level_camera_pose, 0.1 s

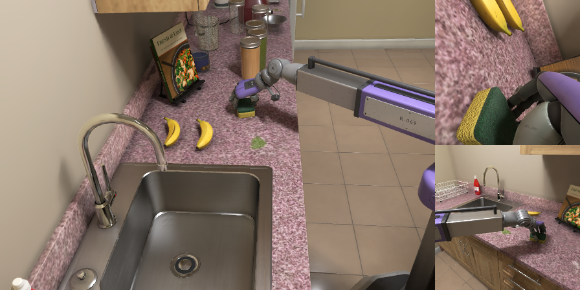R 51 806 1344, -8 91 40, -100 -7 -3, 46, tips 13 14 123, 21 75 123, 4 75 123, -12 68 119, -28 69 108. Camera 1740, -4 59 81, 100 6 0
R513702586492591540400493497046t500500500i500500500m500500500r500500500l500500500

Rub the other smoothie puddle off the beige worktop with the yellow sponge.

R506702583492591540400493497031t502506500i500497500m500498499
